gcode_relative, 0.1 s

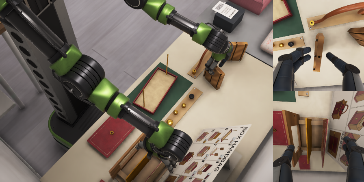R 600 -221 945, 0 0 -100, 100 0 0, 126, tips 0 -75 146, 12 74 147, -12 74 147. L 616 286 902, -2 -4 -100, 40 91 -4, 40, tips 0 29 145, 12 -28 147, -12 -28 147. Base. Camera 771 -534 2039, -30 41 -86, 84 53 -4

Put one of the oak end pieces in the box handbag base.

T2 G91 G1 X-0.2 Y-0.4 Z-1.6 A0.0 B0.0 C0.0 S39.7
